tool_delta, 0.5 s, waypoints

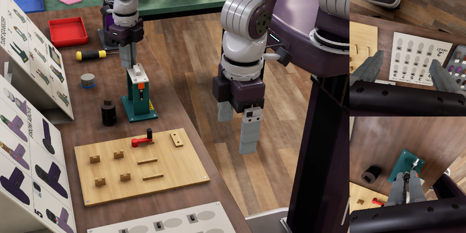R -133 641 1192, 0 100 0, 56 0 83, 13. L 112 517 697, 0 100 0, 29 0 -96, 94. Base. Camera 767, 0 57 82, 100 0 0

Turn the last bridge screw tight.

R500499500500500439487 L500500500 B500500500
